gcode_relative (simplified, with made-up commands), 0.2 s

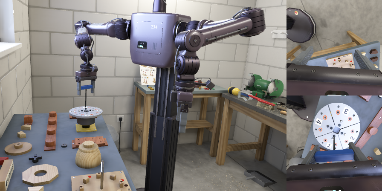R 285 -298 209, 0 -1 -100, 100 -9 0, 79. L 439 380 253, 0 0 -100, 84 54 0, 110. Base. Camera 1192 745 552, -79 -56 -25, -59 80 7

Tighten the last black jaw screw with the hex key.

T1 G91 G1 X0.0 Y0.2 Z-2.1 A0.0 B0.0 C11.3 S69.3
